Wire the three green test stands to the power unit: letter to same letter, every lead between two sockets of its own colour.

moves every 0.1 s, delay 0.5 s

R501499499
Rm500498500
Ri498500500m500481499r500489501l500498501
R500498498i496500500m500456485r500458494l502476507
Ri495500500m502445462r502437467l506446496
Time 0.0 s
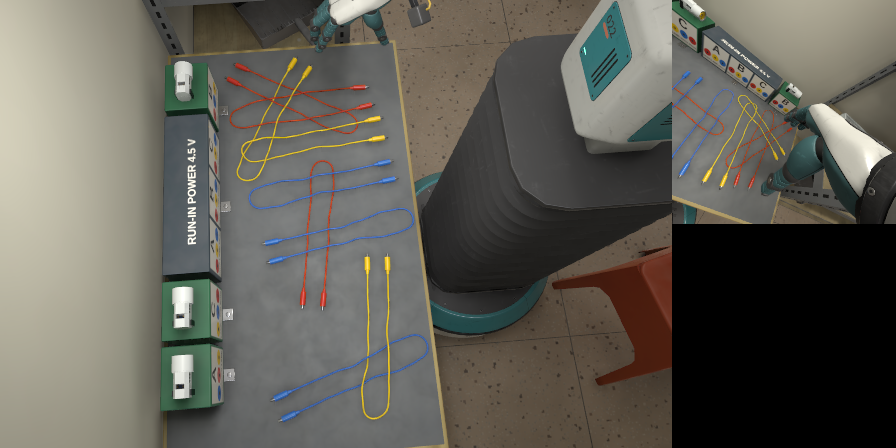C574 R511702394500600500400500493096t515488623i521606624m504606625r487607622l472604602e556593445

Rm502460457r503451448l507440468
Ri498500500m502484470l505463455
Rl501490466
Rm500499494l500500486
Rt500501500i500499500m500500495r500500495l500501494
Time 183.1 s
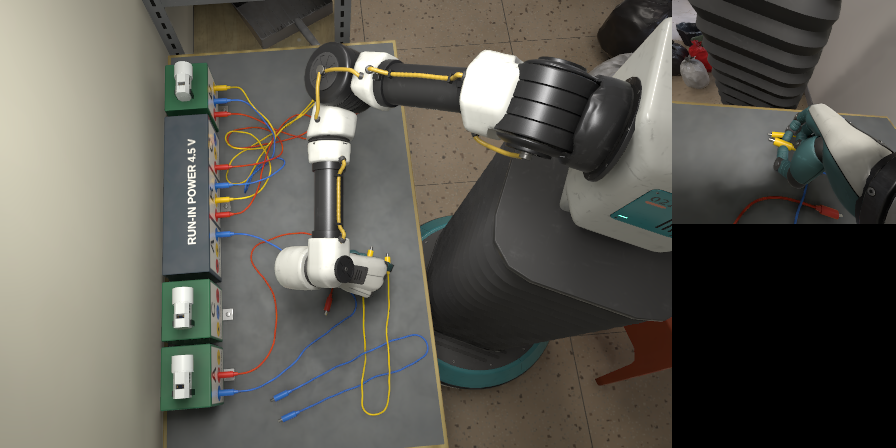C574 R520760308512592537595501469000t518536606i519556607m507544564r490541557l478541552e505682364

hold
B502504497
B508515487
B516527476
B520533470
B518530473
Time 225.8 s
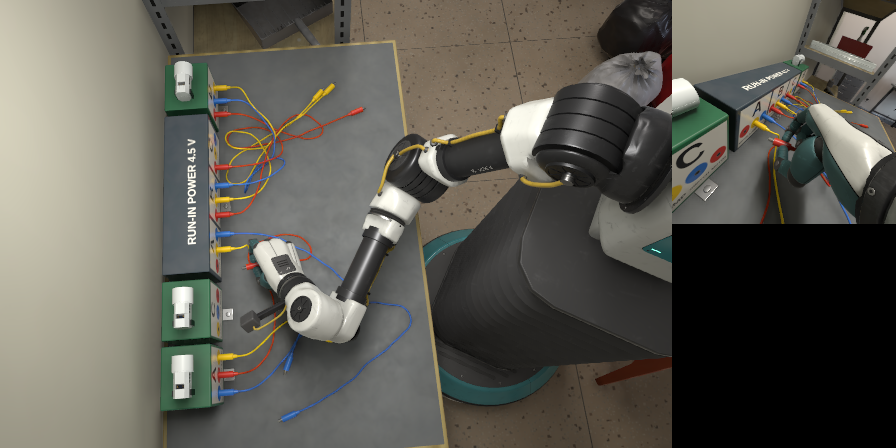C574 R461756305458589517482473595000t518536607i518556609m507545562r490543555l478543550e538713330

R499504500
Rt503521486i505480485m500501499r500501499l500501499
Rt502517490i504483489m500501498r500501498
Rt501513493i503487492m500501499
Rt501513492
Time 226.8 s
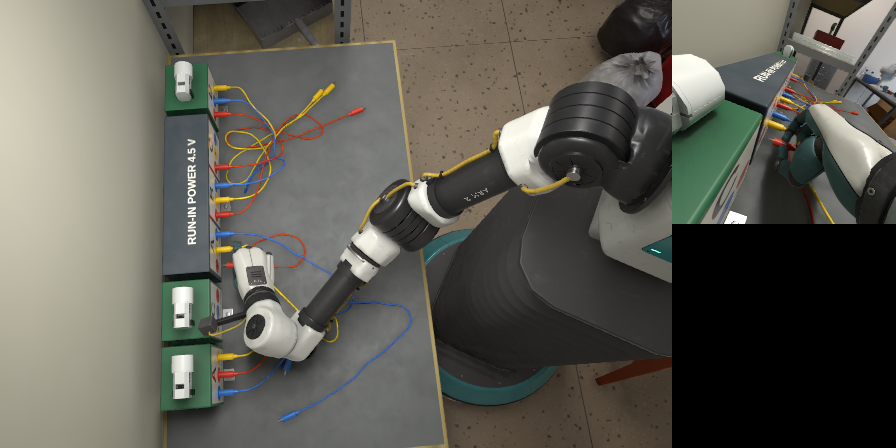C574 R452766307463589528497469595000t518536607i518556609m507546561r490544555l478543550e534712315

hold
hold
R500498500500496503500
R498498500500491507500
R497499501499489509500
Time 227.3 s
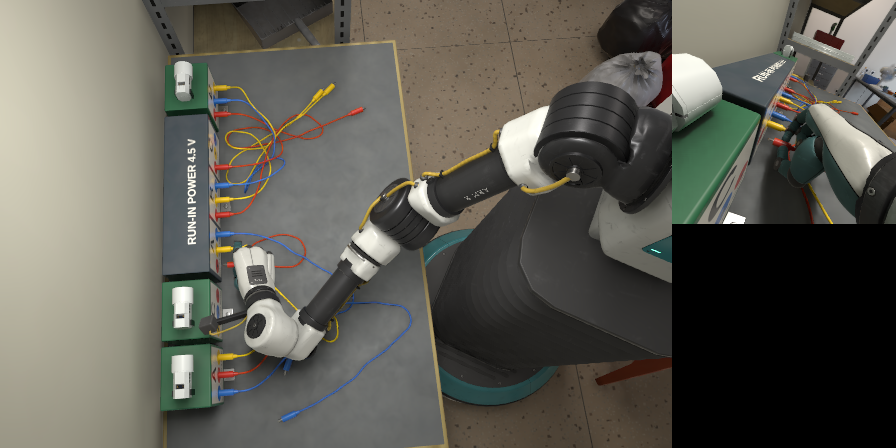C574 R453766308463589528497469595000t518536607i518556609m507545562r490543555l478543550e534712316

R497499501499490508500
R497498500499493505500
R496498499
R495498499500499501500
R496499499
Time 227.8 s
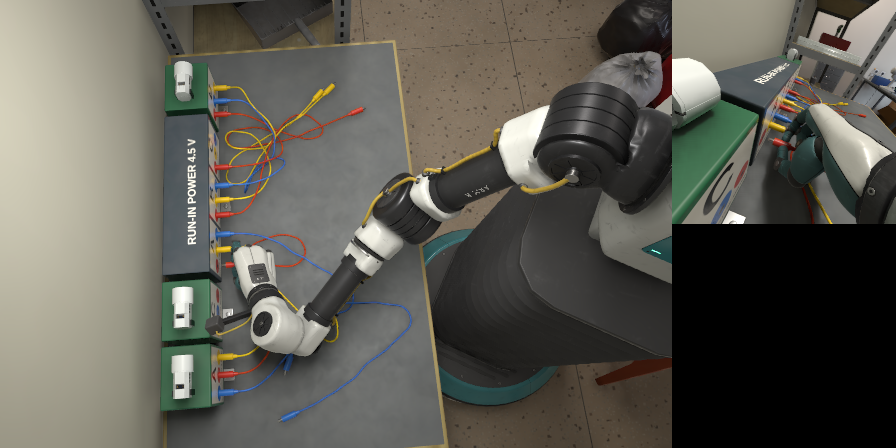C574 R451765308454586524490469595000t518536607i518556609m507545562r490543555l478543550e537713321

R497499498
R496498497t502516491i503484490m500500501r500500501l501499501
Rt503519489i504482488
Rt504521486i505480485
Rt504523484i505478483
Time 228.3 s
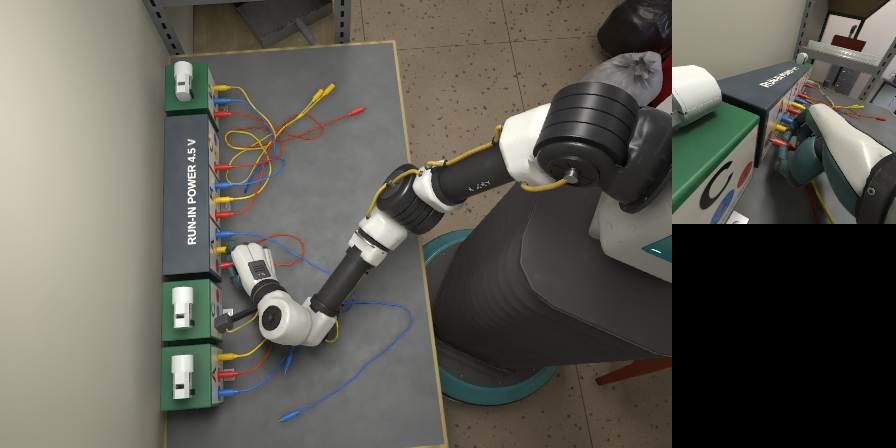C574 R449765308449584520486469594000t518536606i518556609m507545562r490543555l478543550e537714323

Rt505525482i506476481
Rt505526481i506475480
R497497497
R495496496i506475479
R494496496
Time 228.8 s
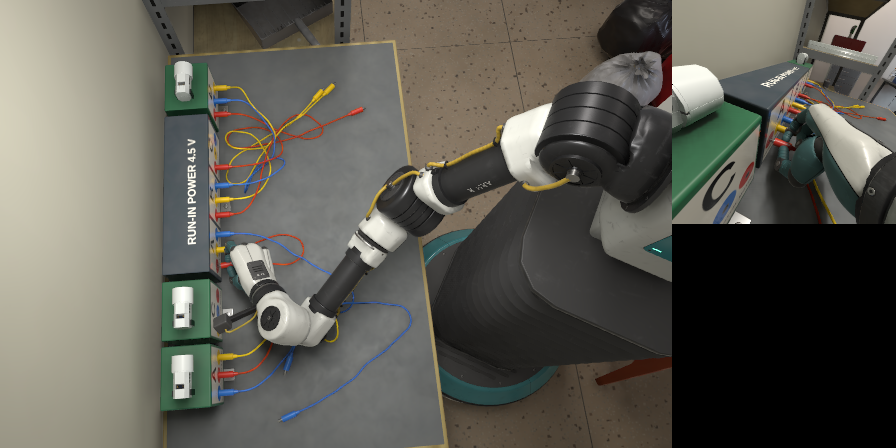C574 R449766308449584520486469594000t517536606i518556609m507545562r490543556l478542551e537714322

R494498496
R497500497
hold
R497498496
R497497496
hold
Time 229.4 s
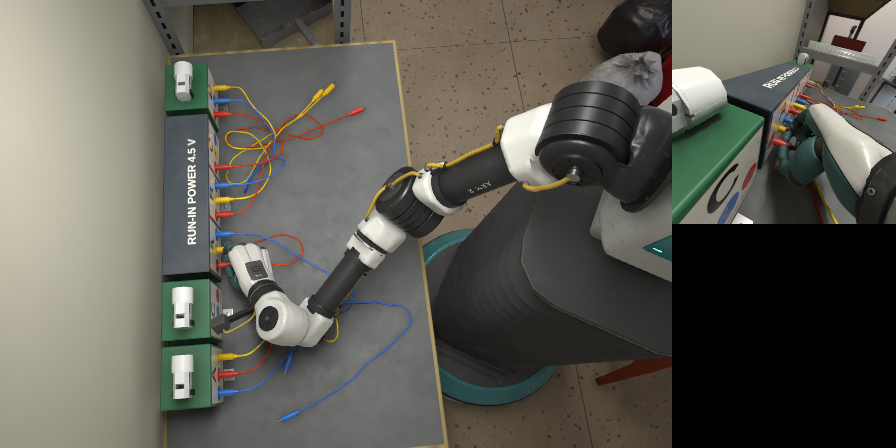C574 R448765307449584520486469594000t517537606i518557609m507545562r490543556l478542551e536713321

hold
R497497495
R496497494
R494497493
R492497493
R490497492
R491497492
R489497491
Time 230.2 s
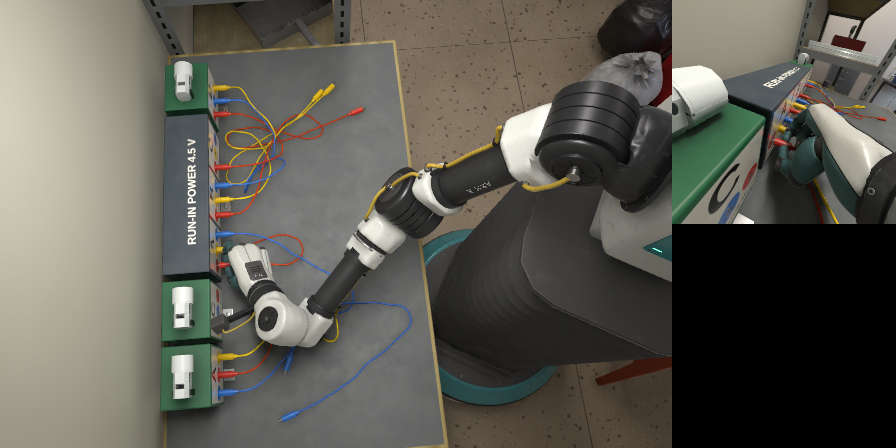C574 R448766307449584520486469594000t517537606i518557609m507545562r490543556l478542551e536713321

R488497490
R488497491
R491498493
R497497498t506522484
R503496502
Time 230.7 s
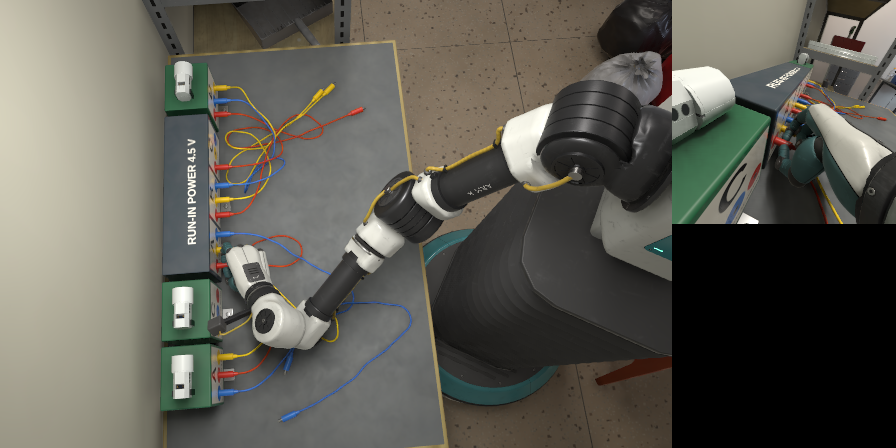C574 R447766307450584521487469594000t517538606i518558609m507545562r490543556l478542551e535713319

R504496502
hold
hold
Rt503518488i505478486
R503497500t501507496i502491496
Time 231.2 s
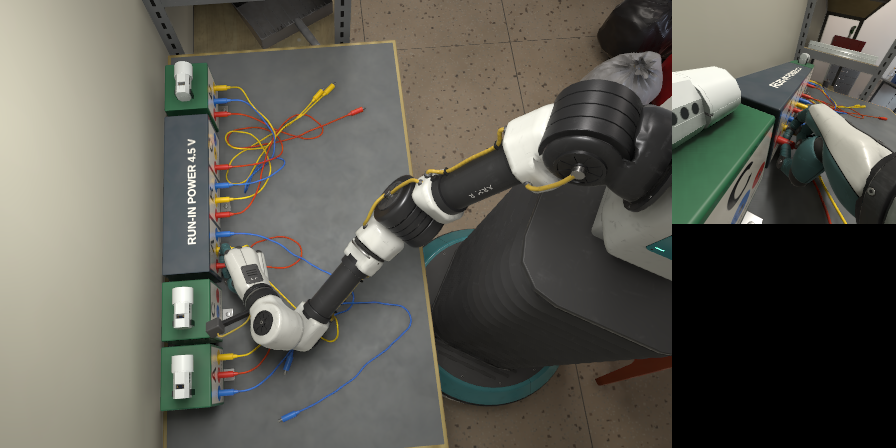C574 R446766306449584520486469594000t517540605i518560609m507545563r490543556l478542551e535713319

Rt500499500i500501500
R504498500t500497499i500504499
R505497500t500496500i499505499
R506495499t500494500i499505499m500499505r500498503l500499504
R509488499i499502500m500499506r500498506l500499503
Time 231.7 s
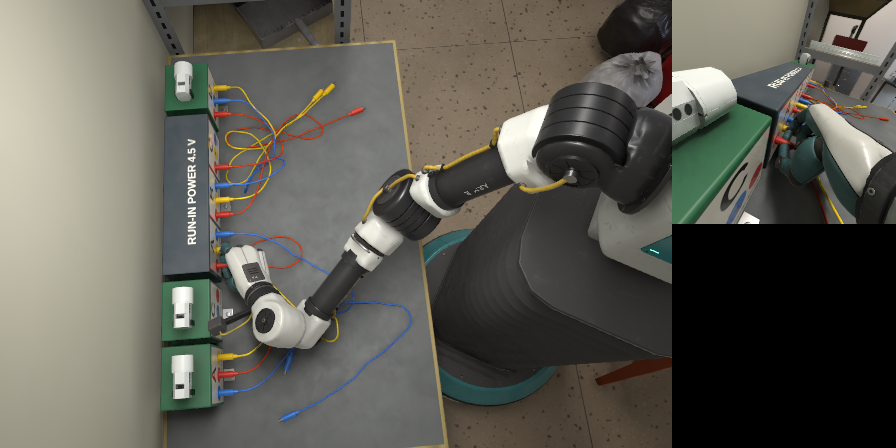C574 R446765307449584520486469594000t517538606i518558609m507545563r490543556l478542551e536713321

R513482498i500500499m500500506r500500505l501498506
R521477498499499498500m500500506r500500503l500499503
R526476499499497496500m500500505r500500502l500500503
R521481503499493491500t500500501m500499504r500500502l500500502
R513489506498490486500m500500502r500500502l501499502
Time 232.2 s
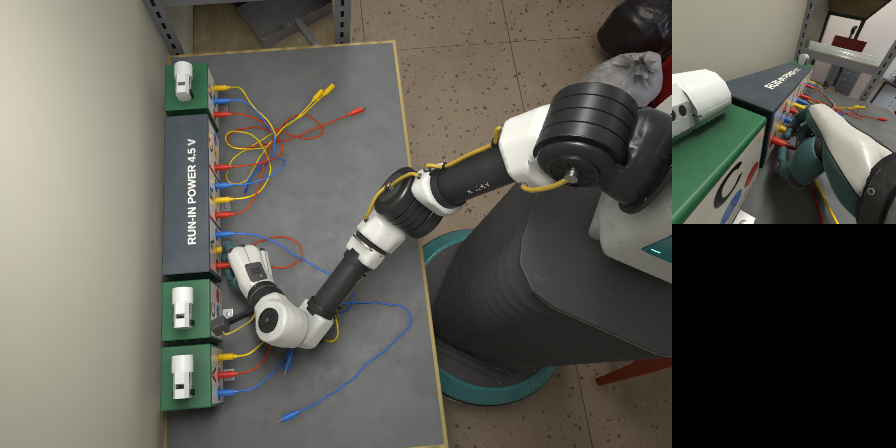C574 R448764306449584520486469594007t517532606i517564608m507544565r490542558l478541553e537714323

R508495508498488483500r500500502l500500501
R507497507499487483500l500500501
R507497506500487483500r500499501
R507496505500486484500r500499501
R507496504500486484500
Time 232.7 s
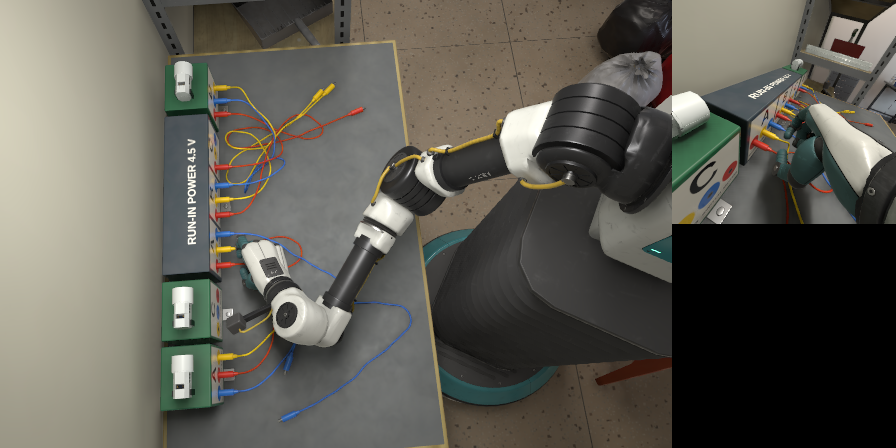C574 R457755306453587516480471594008t517531606i518564608m507544573r490541563l478540558e539713333

R508496503501486484500
R507496503501486484500
R506497503502486484500
R504497503502485484500
R503498503503485485500
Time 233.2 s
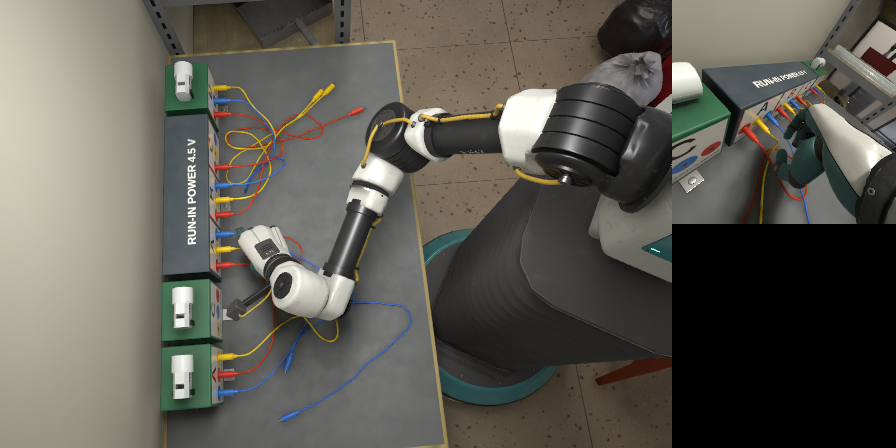C574 R462755310480598506450484585008t517531607i518564608m507544574r490540566l478539559e530700352

R503498503503485485500
R503498503503486485500
R502497503504486486500
R502498503504485486500
R503499503503485486500
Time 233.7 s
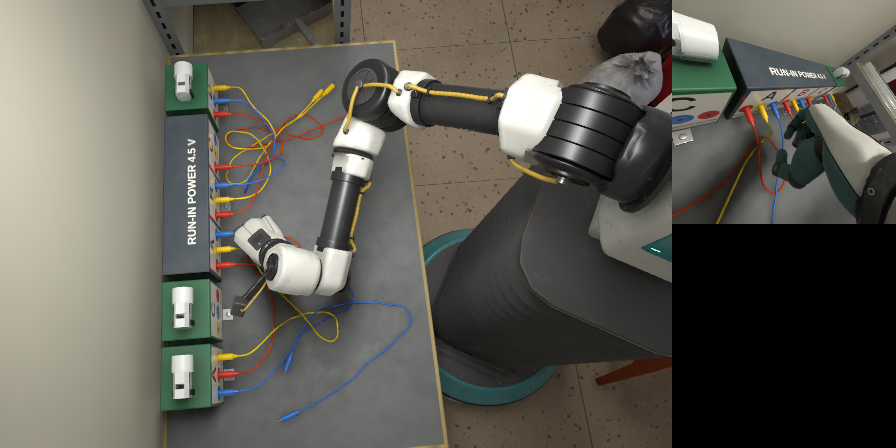C574 R466754311503600506430498572008t517531607i518564608m507544574r490540566l478539559e522686359

R503498503503485486500
R503498503503485486500
R503499504503484485500
R503499504503484486500
R503499504503484486500
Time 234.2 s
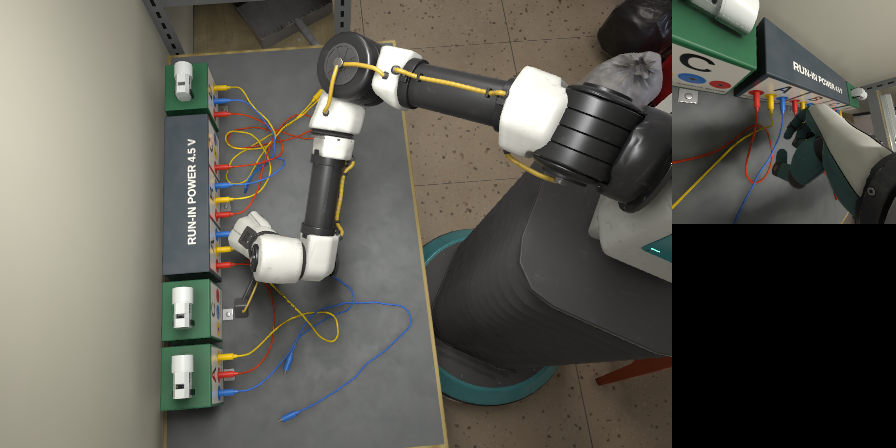C574 R468754314527595517415516550008t517531607i518564608m507544574r490540566l478539559e511668359

R503499505502485486500
R504499507501485485500
R503499509500485486500
R503499509500485485500
R503499510500485485500
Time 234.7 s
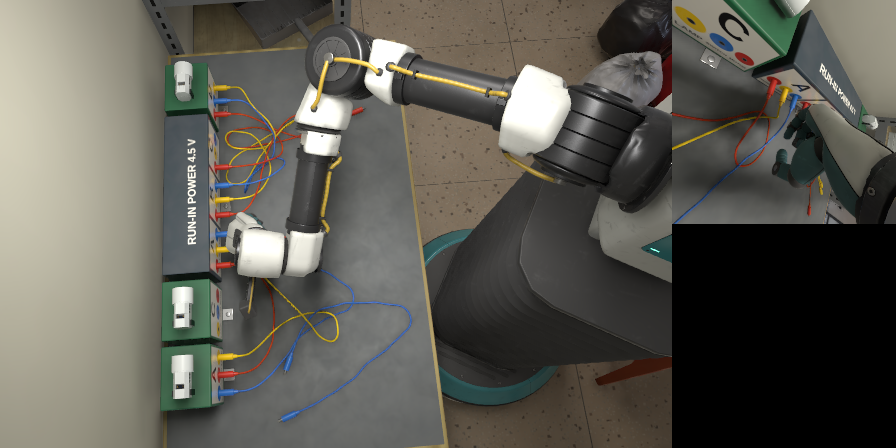C574 R469754316543585531411536527008t517531607i518564608m507544574r490540566l478539559e510666357

R503499510500486484500
R504499511499486485500
R504498510498485485500
R504496510498484486500
R504495510498485485500
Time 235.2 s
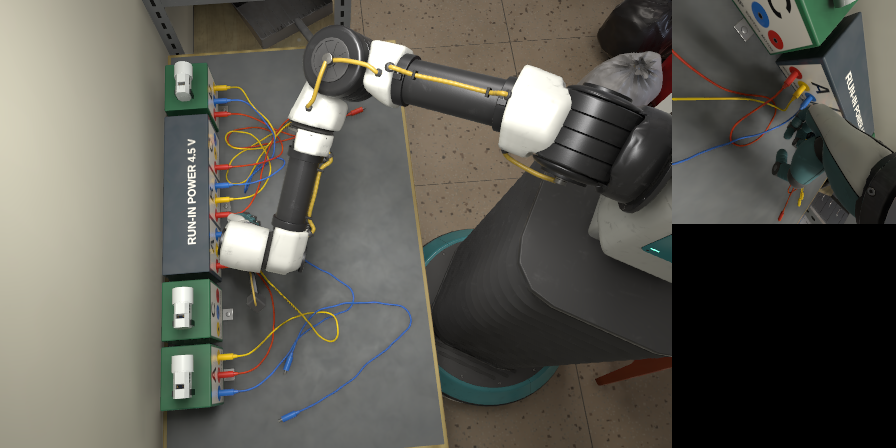C574 R471754321554572544419558505008t517531607i518564608m507544574r490540566l478539559e509665356

R505495512498486485500
R504496515497486484500
R503499519496488484500
R503501524494490483500
R503501530492493483500
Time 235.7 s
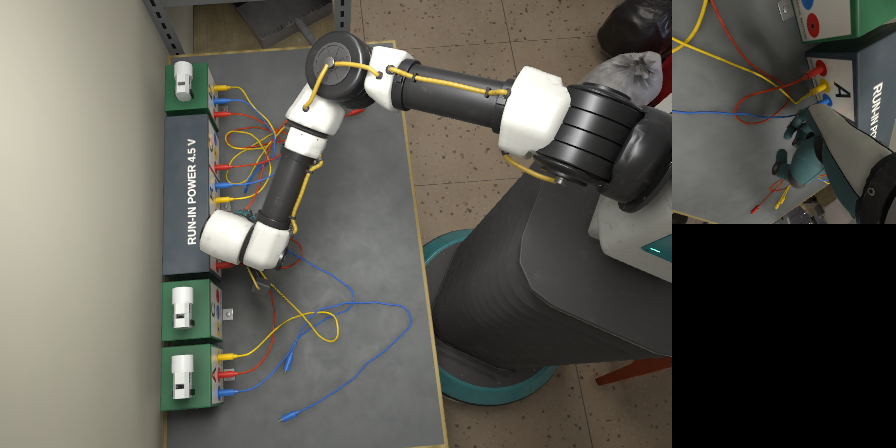C574 R472753326558560556435575486008t517531607i518564608m507544574r490540566l478539559e509667356

R503499534490495483500
R503498533487495485500
R502498529485494488500
R499498522484493492500
R498499516483491493500
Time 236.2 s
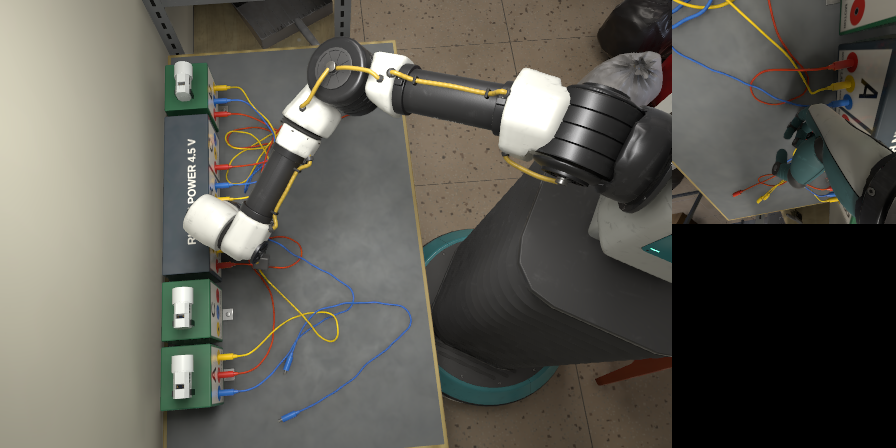C574 R474753336560547565466588467008t517531607i518564608m507544574r490540566l478539559e510669355

R498499510484488495500
R500499506485486495500
R501498502486485496500
R503497499486484497500
R503496498487483497500
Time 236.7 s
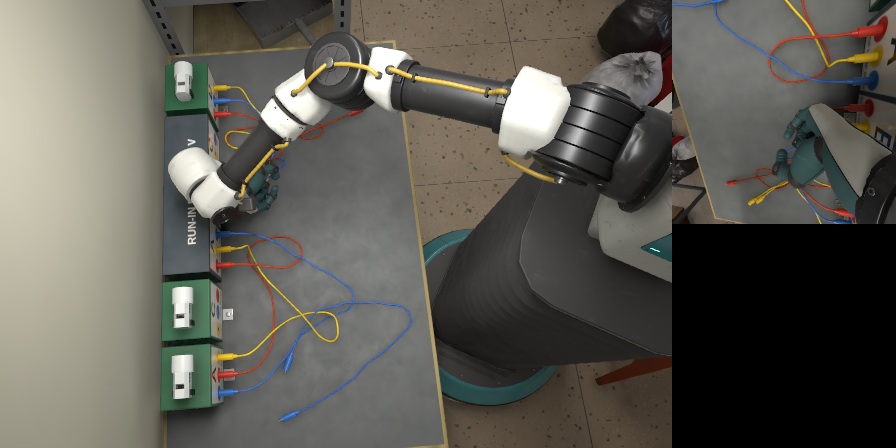C574 R474754350564548560488584447008t517531607i518564608m507544574r490540566l478539559e509667355

R503496499488483496500
R504498499488484495500
R505497499487484496500
R506497500487484496500
R507496501487484496500
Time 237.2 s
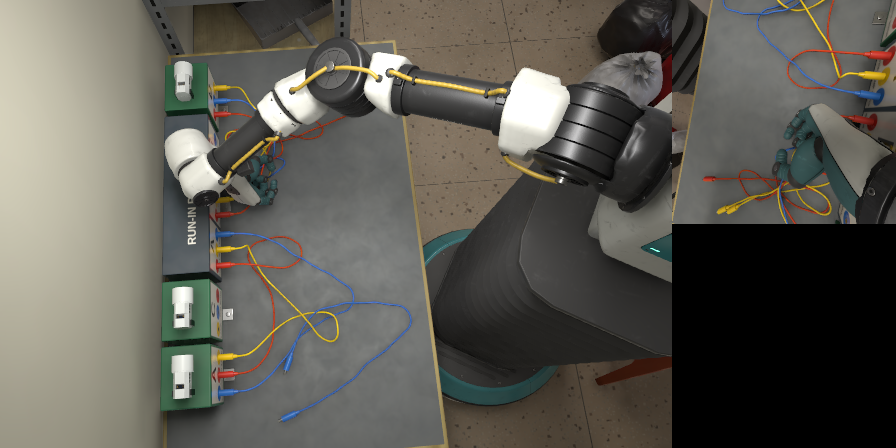C574 R473755353552560560512565425008t517531607i518564608m507544574r490540566l478539559e509668355

R508497501487485495500
R508496501487485494500
R509497501487485494500
R510496500488484494500
R511495501488484495500
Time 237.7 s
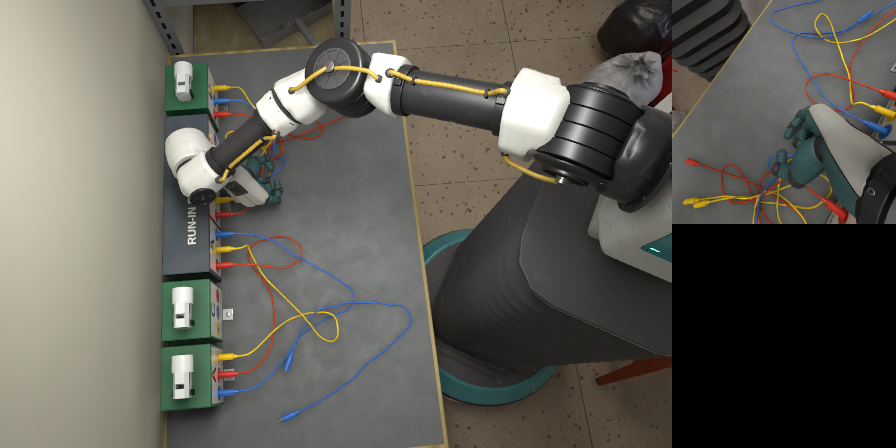C574 R473755353540570559538546420008t517531607i518564608m507544574r490540566l478539559e509669354

R512494500488483495500
R513494501488484495500
R514494500489484494500
R512494500490486495500
R510495500492488495500
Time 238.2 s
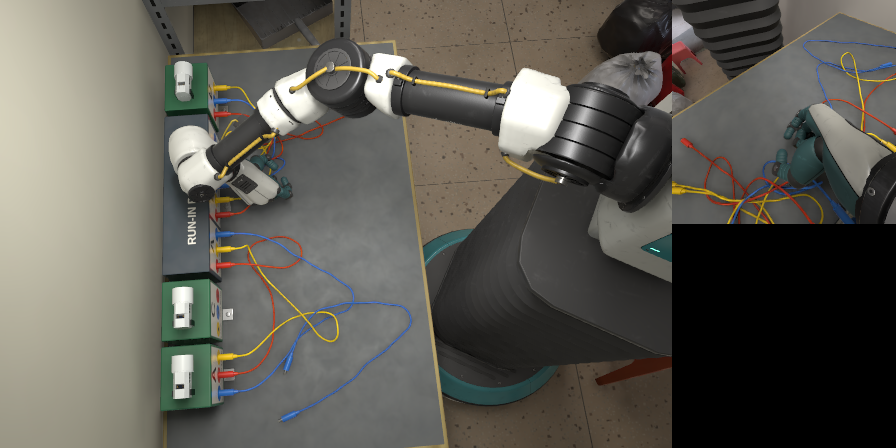C574 R476755353532579552563523426008t517531607i518564608m507544574r490540566l478539559e509669355

R508496500494491496500
R507496500496493497500
hold
hold
R502497499500500500500
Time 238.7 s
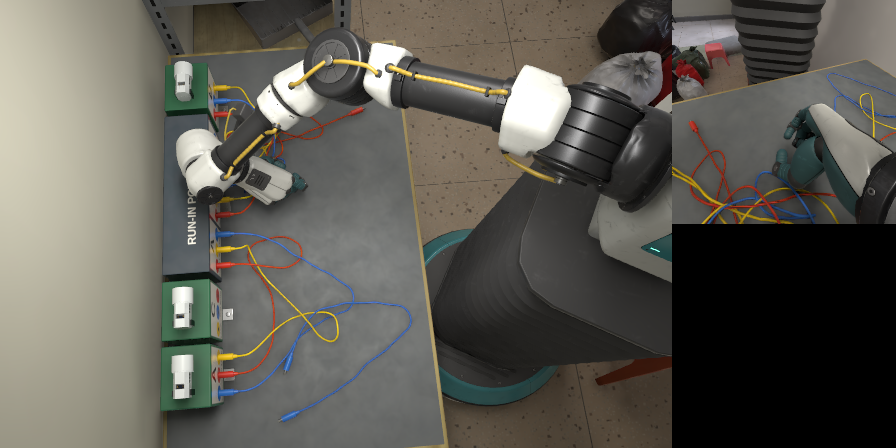C574 R481754353526586543582504443008t517531607i518564608m507544574r490540566l478539559e508664356

hold
hold
hold
R502497499
R503497498
hold
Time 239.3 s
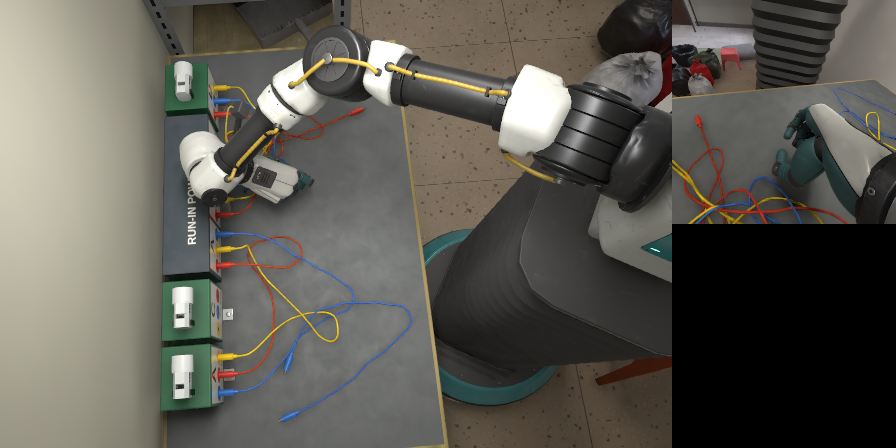C574 R483753353526587541586498450008t517531607i518564608m507544574r490540566l478539559e508664356

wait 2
B499498496
B496493485
B492485470
R501498502 B488478456
R501499503499500500500 B485474446
R501499502 B483472443
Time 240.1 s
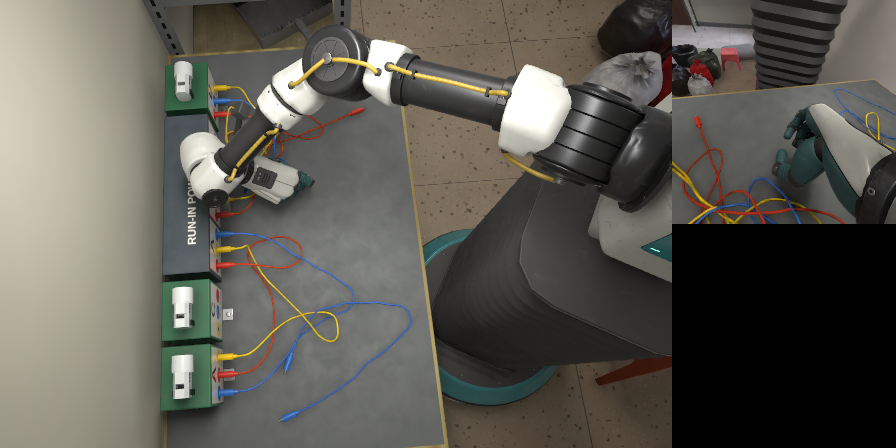C574 R483753353526587541586498449008t517531607i518564608m507544574r490540566l478539559e508664357

B484473445
B486477453
B490484466
B495491481
hold
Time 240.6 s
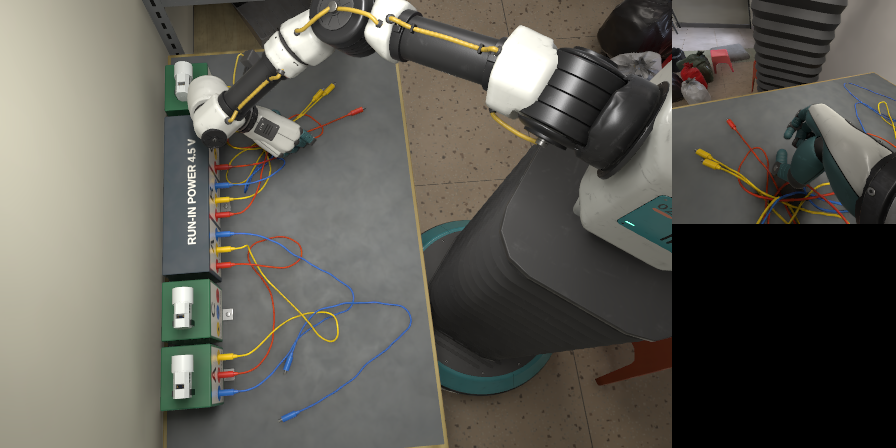C574 R486753386532587536577498436008t517531607i518564608m507544574r490540566l478539559e512664385

hold
hold
hold
hold
hold
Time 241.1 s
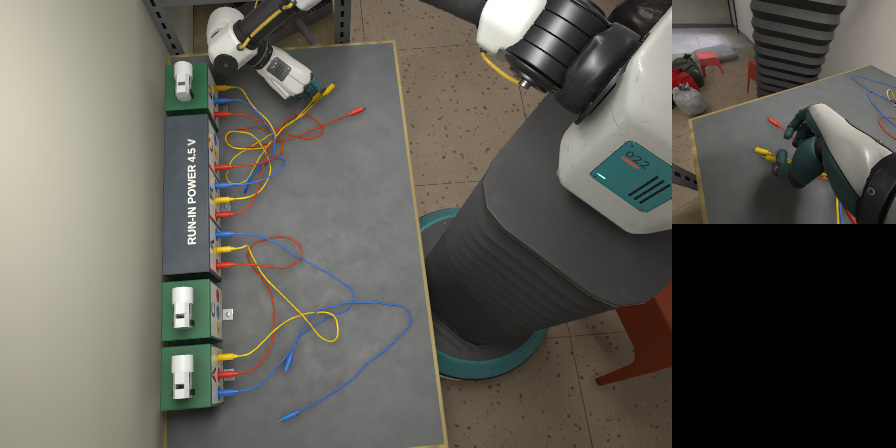C574 R492753407536588532570498428008t517531607i518564608m507544574r490540566l478539559e517663403

hold
hold
R502498498
R504504499
R507511500500500501500
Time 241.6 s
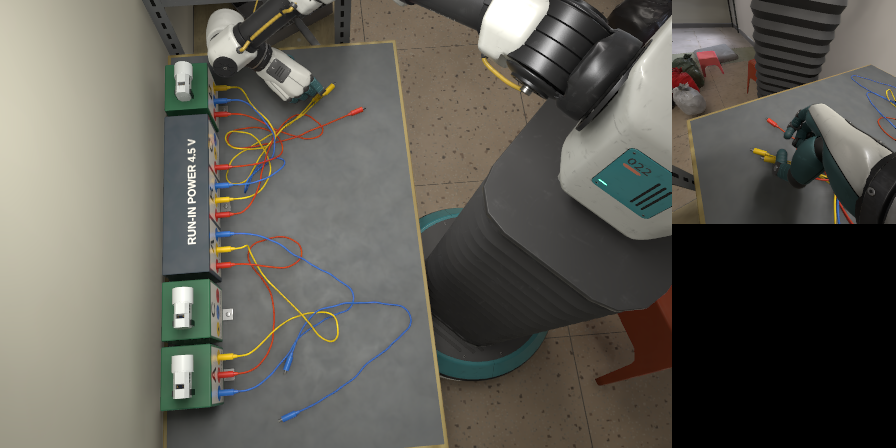C574 R491753406536588533570498429008t517531607i518564608m507544574r490540566l478539559e517663403

R509518501
R510523502500500502500
R510523502
R509517501
R506509499501499501500
